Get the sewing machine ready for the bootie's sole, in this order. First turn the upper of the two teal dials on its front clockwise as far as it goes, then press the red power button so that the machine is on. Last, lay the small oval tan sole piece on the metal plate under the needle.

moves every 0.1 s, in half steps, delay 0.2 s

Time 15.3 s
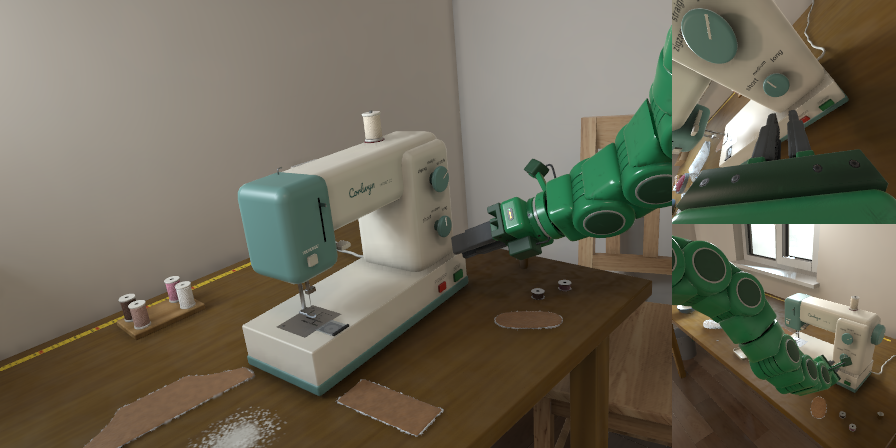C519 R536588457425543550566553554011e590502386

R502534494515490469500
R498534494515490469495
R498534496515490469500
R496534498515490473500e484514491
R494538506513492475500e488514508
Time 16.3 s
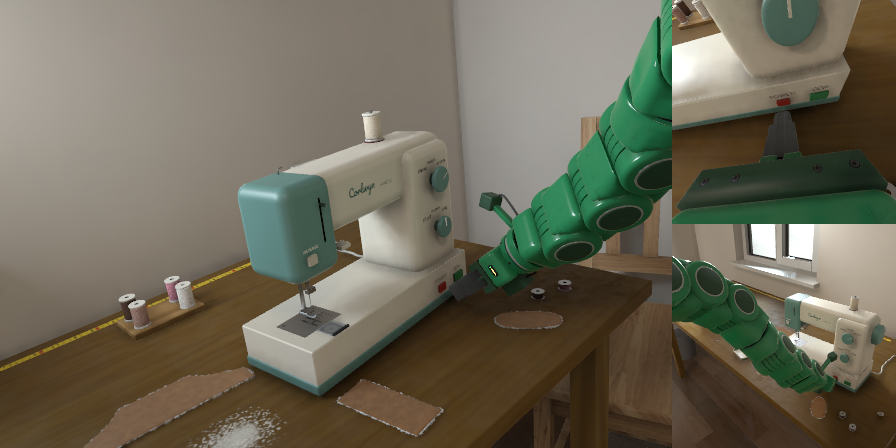C519 R534607458441563551567502574000e583511382

hold
hold
R500500500
R498500502502500500500
R496500506
R494500506
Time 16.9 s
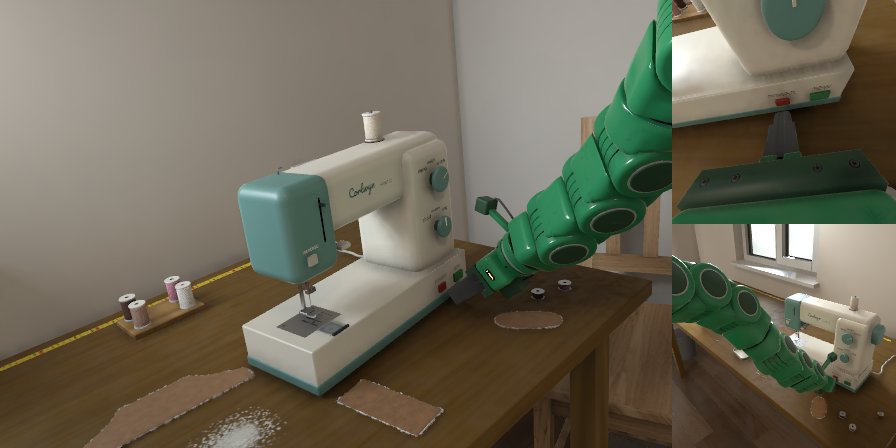C519 R534608458442563552567501574000e582512383

R492500506
R492500506
R494498506
R494498504
R494498506
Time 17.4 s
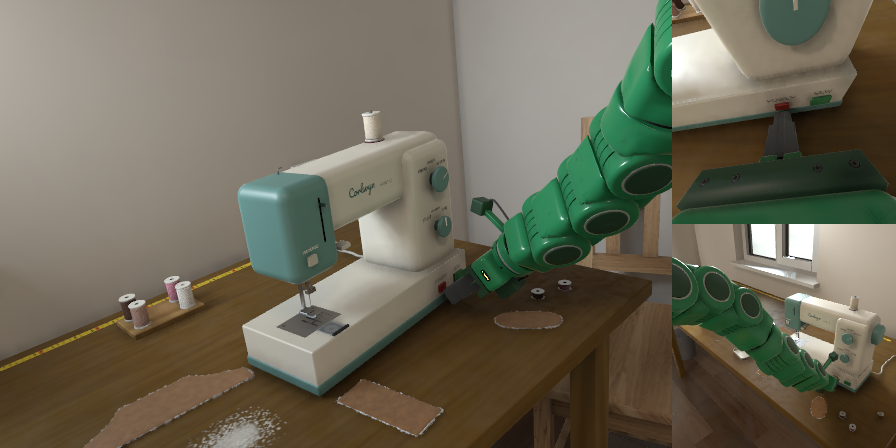C519 R532608460443563552567500574000e583513385

R496500506
R496500506
R494500506
R500498500
hold
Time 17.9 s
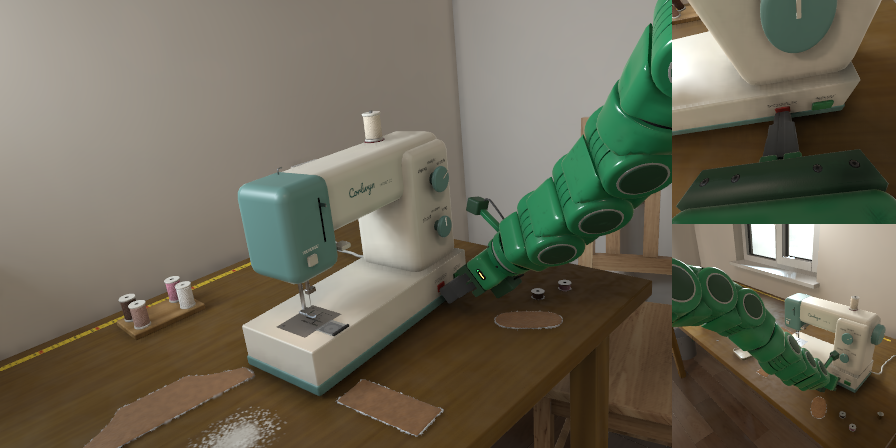C519 R531608461443563552567500574000e583513386

hold
hold
hold
hold
R510500494
R517500485
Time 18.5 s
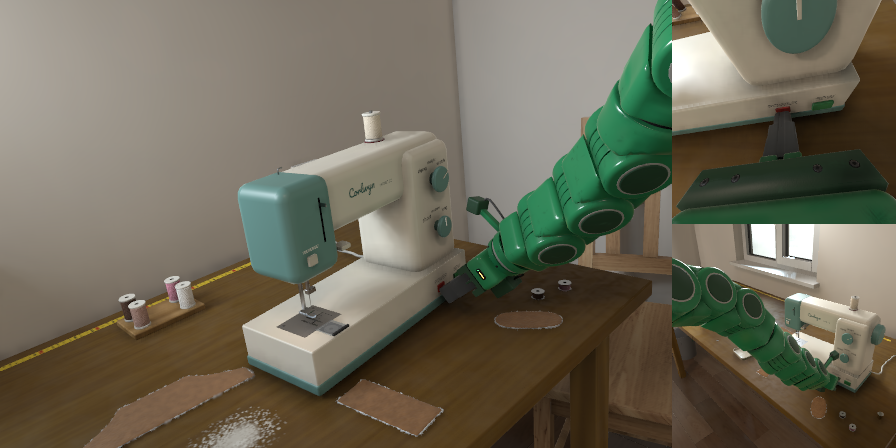C519 R531608461442563552567500574000e583513386

R513500487
hold
hold
hold
R511494488500496500510
R529490475500490500511
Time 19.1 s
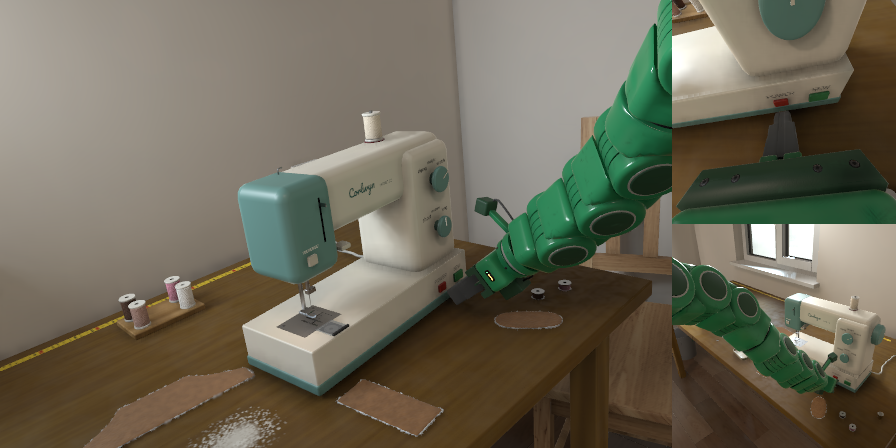C519 R534608459443563552567500574000e583513383

R549488464498482498500
R562486459498472498507
R563484465500466498500
R559490471498464498507e560478540
R553494472498462498500e564478549
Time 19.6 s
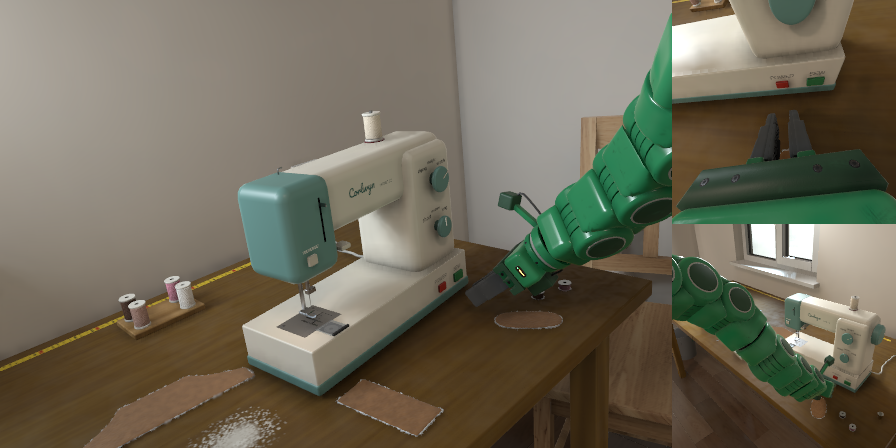C519 R545605451435563542554499584018e589508381

R553496474498464498500e566484547
R553504474498468498500e560494540
R549512474498472498500e554498540
R543516476498478498500e548500538
R533516481498484500500e535504529
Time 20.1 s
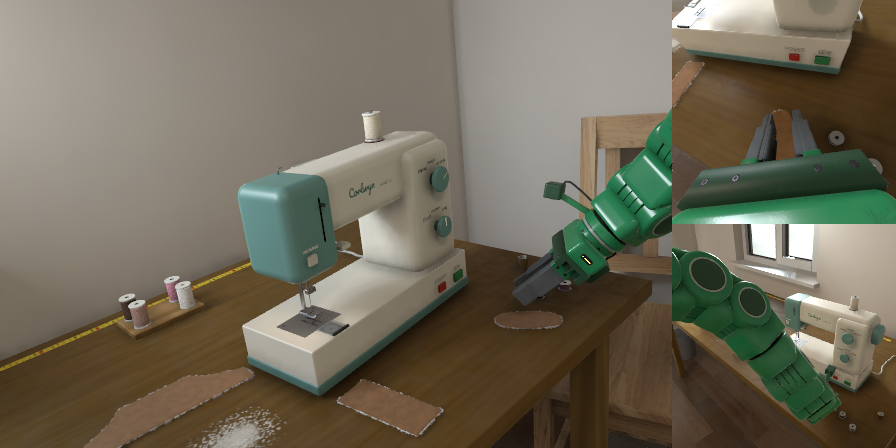C519 R557604445427565522529499596025e602505390

R520510491
hold
R502500500
hold
hold
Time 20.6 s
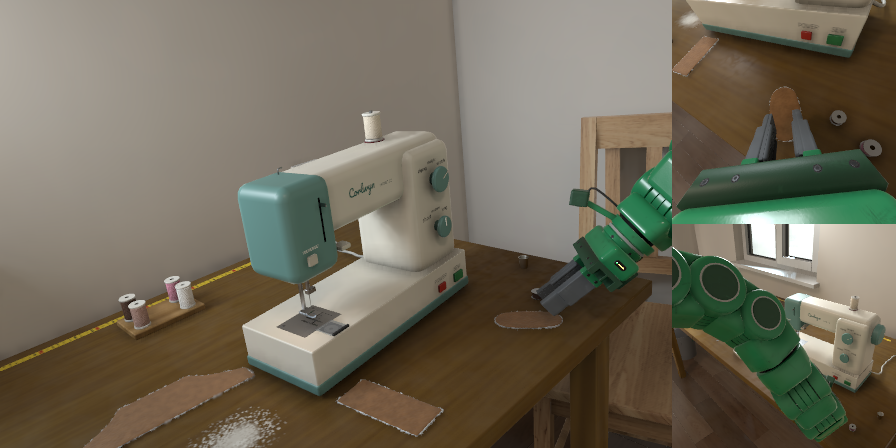C519 R564607441426566513518500598025e609506396

R500504500
R500508498
R498510498
R498510500
R500510500
R500508500
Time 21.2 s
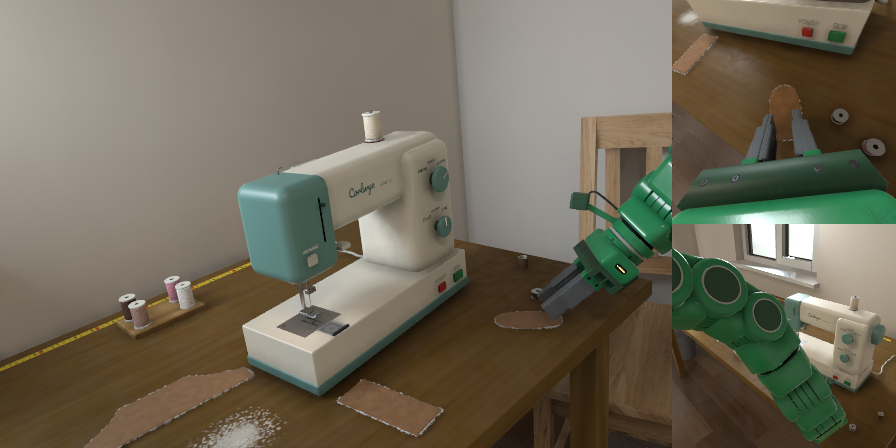C519 R564609441426566513518500598025e609507397

R500508500
R500508500
R500506500
R500500500
hold
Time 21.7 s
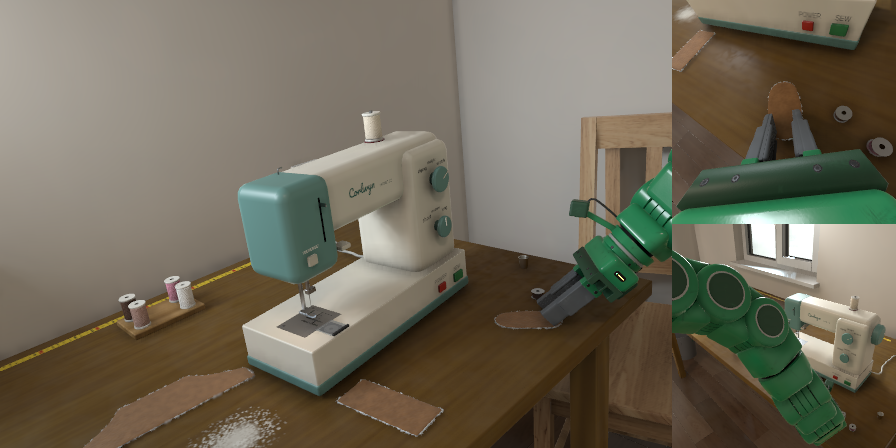C519 R564611441425565513518500598025e609509397

R500500500
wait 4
R500502500500500500496
hold
R500500500500500500496
hold
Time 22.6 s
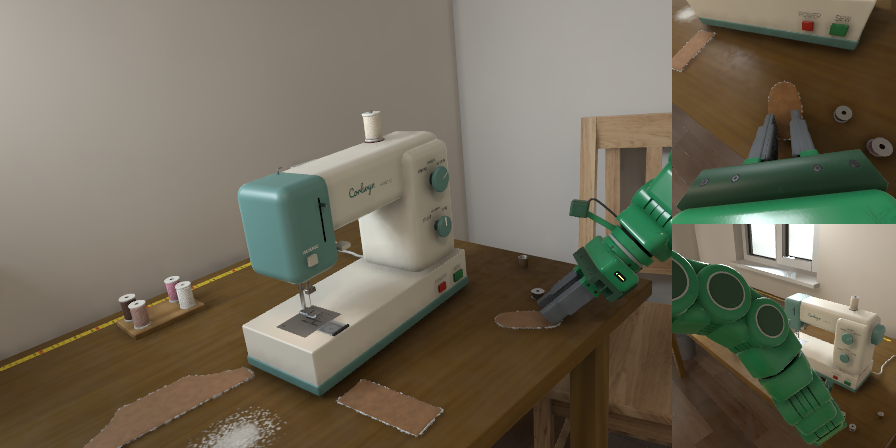C519 R564611441425565513518500598021e609509397

R500502500500500500496
hold
R500502500500500498496
hold
R500500500500500500497
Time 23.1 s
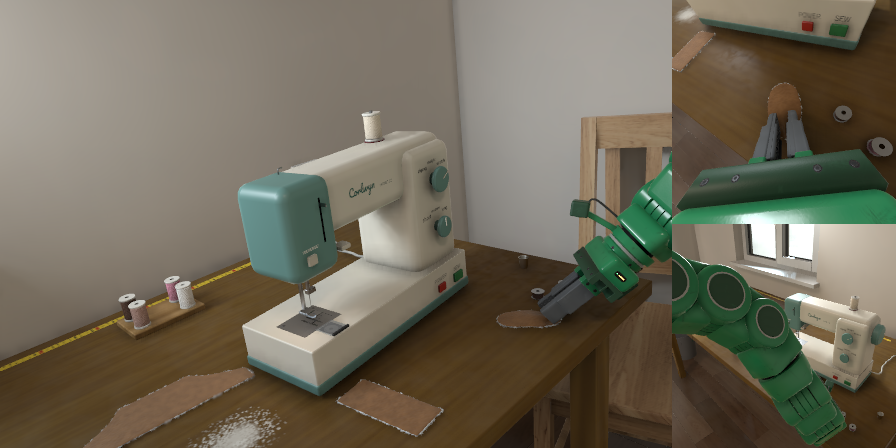C519 R564611441425565513518500598010e609509397

hold
R500502500500500500497
hold
hold
hold
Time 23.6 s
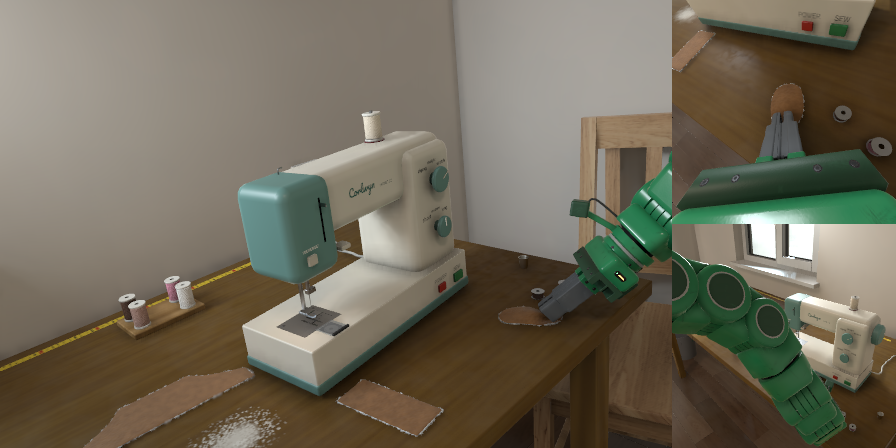C519 R564611441425565513518500598003e609509397

R492484496
R482466489500500498506
R461452478500504498500
R443448468500510498500
R434454463498516498500
R430464459498520498500
